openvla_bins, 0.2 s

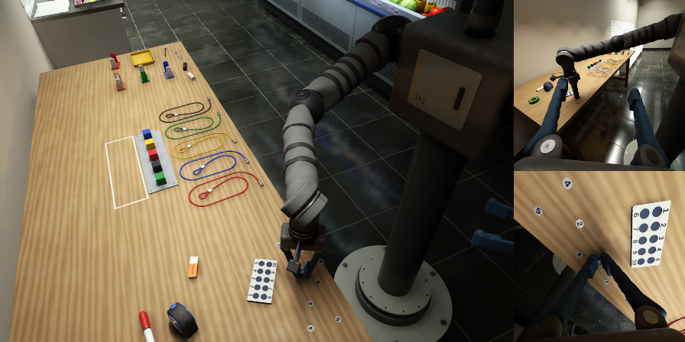R 114 253 905, 7 74 67, -99 -5 15, 7. L 442 98 687, -78 -30 55, 63 -35 70, 124. Camera 829, -7 -73 -68

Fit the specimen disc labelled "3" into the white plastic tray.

128 127 127 128 128 128 17 128 128 128 128 128 128 255
